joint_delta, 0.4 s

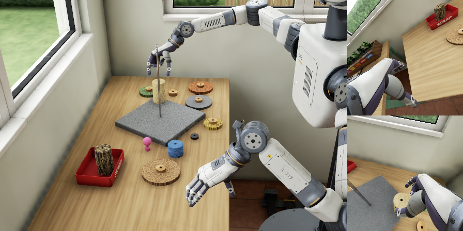R joints 99 82 -109 85 106 -36 22, 585 -494 168, 14 45 -88, 95 -30 0, 47, tips 15 5 124, 15 88 125, 6 44 74, -10 40 66, -22 39 60. L joints 19 46 -3 126 42 -96 27, 492 321 161, 0 0 -100, -100 0 0, 96, tips 15 12 123, 21 -106 124, 4 -106 125, -13 -107 122, -28 -104 102. Torso joints 606. Base. Camera 658 1204 958, -7 -86 -51, -99 10 -3

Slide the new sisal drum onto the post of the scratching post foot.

R478492495494509525491499t500500500i500500500m500500500r500500500l500500499 L501500499499500500500500 B500500500
